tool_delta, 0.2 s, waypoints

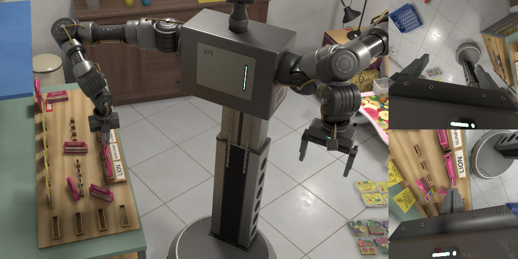R -319 1223 1446, 0 100 0, 96 0 28, 3. L 364 867 948, 0 100 0, -87 0 49, 110. Base. Camera 1439, 1 62 78, 100 -2 0

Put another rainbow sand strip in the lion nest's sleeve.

R500500538500500500497 L500500500 B500500500
